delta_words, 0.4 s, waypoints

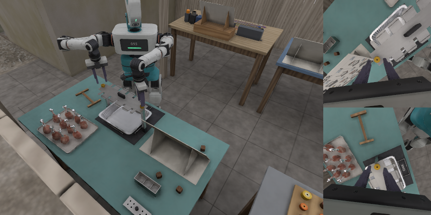R -417 799 1078, 0 100 0, 93 0 36, 46. L -127 800 865, 0 100 0, -36 0 93, 46. Base. Camera 1091, 0 70 71, 100 1 0

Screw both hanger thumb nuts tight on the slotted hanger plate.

R down 34 away 1 ccw 21 L down 34 near 1 ccw 22 B500500500
